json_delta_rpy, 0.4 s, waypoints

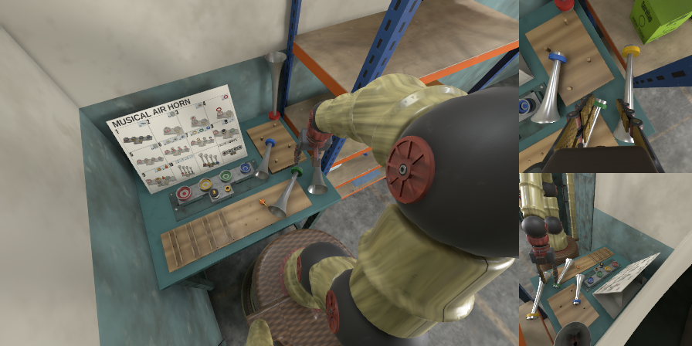R 391 -172 115, 21 -10 -97, -42 -91 1, 46. Camera 35 164 775, 47 -20 -86, -39 -92 0

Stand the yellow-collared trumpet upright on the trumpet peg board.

{"arm": {"position": {"x": -3.2, "y": -71.6, "z": -13.1}, "rotation": {"roll": -0.9, "pitch": -3.2, "yaw": -5.8}}}
